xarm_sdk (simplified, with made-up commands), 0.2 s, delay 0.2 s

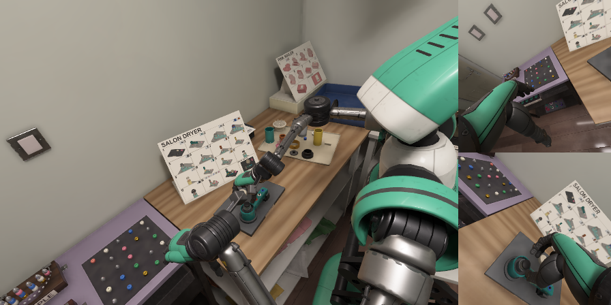R 511 101 126, 1 -1 -100, 100 -1 1, 34, tips 15 22 124, 23 71 125, 6 71 125, -10 41 65, -22 40 58. L 445 429 278, 0 0 -100, -100 0 0, 96, tips 15 12 123, 21 -106 124, 4 -106 125, -13 -107 122, -28 -104 102. Base. Camera 164 602 799, 49 -64 -59, -84 -52 -15
right.set_servo_cartesian([510.8, 100.6, 125.6, 179.6, 0.7, 89.7])
right.set_gripper_position(304)
right.move_thumb(14.5, 22.0, 124.2)
right.move_index(23.4, 71.3, 125.3)
right.move_middle(6.1, 71.3, 124.8)
right.move_ring(-10.3, 40.7, 64.8)
right.move_little(-21.9, 39.6, 57.7)
left.set_servo_cartesian([445.5, 429.0, 277.6, 179.9, 0.0, -90.0])
left.set_gripper_position(850)
left.move_thumb(15.0, 12.0, 123.1)
left.move_index(21.1, -105.6, 124.2)
left.move_middle(4.0, -106.2, 125.3)
left.move_ring(-12.6, -106.9, 121.5)
left.move_little(-28.1, -104.4, 102.2)
base.move(0.0, 0.0, 0.0)

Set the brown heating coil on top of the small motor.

right.set_servo_cartesian([514.9, 68.2, 128.3, 179.6, 0.7, 86.9])
right.set_gripper_position(399)
right.move_thumb(14.5, 17.0, 124.2)
right.move_index(23.4, 77.2, 125.3)
right.move_middle(6.1, 77.3, 124.8)
right.move_ring(-10.3, 40.8, 66.3)
right.move_little(-20.8, 39.6, 59.3)
left.set_servo_cartesian([445.5, 429.0, 277.7, 180.0, 0.0, -90.0])
base.move(0.0, 0.1, 0.0)
